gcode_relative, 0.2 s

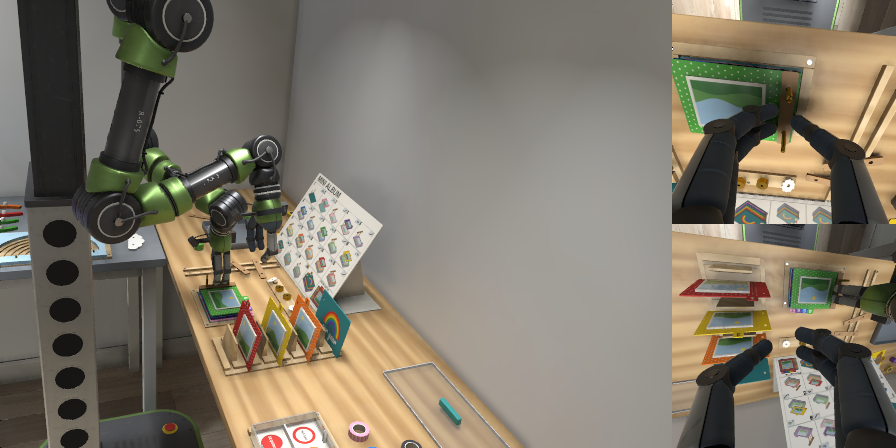R 301 -174 1036, 1 25 -97, -15 96 25, 25, tips 0 -22 146, 12 20 147, -12 21 147. L 259 36 855, 0 -5 -100, -1 100 -5, 14, tips 0 16 145, 12 -15 147, -12 -15 147. Base. Camera -90 -1306 1629, 42 82 -39, 91 -40 12

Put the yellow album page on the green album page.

T1 G91 G1 X0.0 Y0.0 Z0.0 A0.0 B0.0 C0.0 S25.1
T2 G91 G1 X1.4 Y-0.4 Z22.8 A-5.5 B-0.6 C-1.0 S13.9
